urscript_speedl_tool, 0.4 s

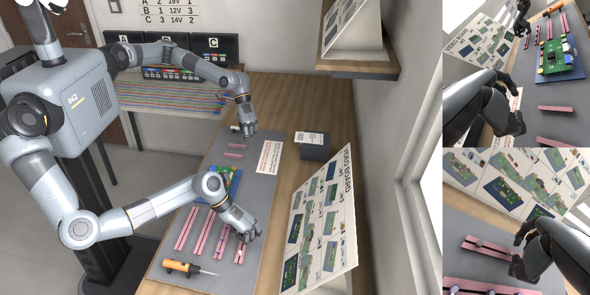R 19 814 597, 0 100 0, 85 0 -53, 6, tips 17 30 108, 25 62 109, 6 44 75, -13 40 67. L 51 740 1024, 0 100 0, -32 0 95, 16, tips 17 -23 108, 26 -69 109, 6 -44 75, -13 -40 66. Base. Camera 1653, -4 61 79, 100 6 0

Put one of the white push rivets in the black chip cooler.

speedl(in_tool([0.003, 0.000, 0.031, 0.00, 0.00, 0.00]), a=5) # right
rq_move(239) # right
set_thumb([0.000, 0.000, 0.000]) # right
set_index([0.000, 0.000, 0.000]) # right
set_middle([0.000, 0.000, 0.000]) # right
set_ring([0.000, 0.000, 0.000]) # right
speedl(in_tool([0.000, 0.000, 0.000, 0.00, 0.00, 0.00]), a=5) # left
rq_move(212) # left
set_thumb([0.000, 0.000, 0.000]) # left
set_index([0.000, 0.000, 0.000]) # left
set_middle([0.000, 0.000, 0.000]) # left
set_ring([0.000, 0.000, 0.000]) # left
set_base([0.000, 0.000, 0.000])
